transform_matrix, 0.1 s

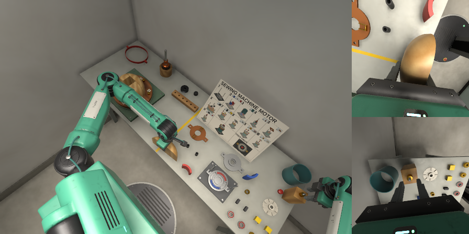R 702 -512 173, 0 0 -100, -99 -15 0, 34. L 426 128 95, 1 0 -100, -99 -11 -1, 52. Base. Camera 204 -102 1015, 36 31 -88, 70 -71 4
right matrix: 0.150 -0.989 0.001 0.702 -0.989 -0.150 0.003 -0.512 -0.003 -0.002 -1.000 0.173; gripper: 0.034
left matrix: 0.112 -0.994 0.006 0.426 -0.994 -0.112 -0.002 0.128 0.002 -0.006 -1.000 0.095; gripper: 0.052
base: 0.000 0.000 0.000

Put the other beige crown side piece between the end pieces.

right matrix: 0.150 -0.989 0.002 0.702 -0.989 -0.150 0.003 -0.512 -0.002 -0.002 -1.000 0.174
left matrix: 0.445 -0.895 0.001 0.431 -0.895 -0.445 -0.006 0.181 0.006 0.002 -1.000 0.128; gripper: 0.042
base: 0.000 0.000 -0.001
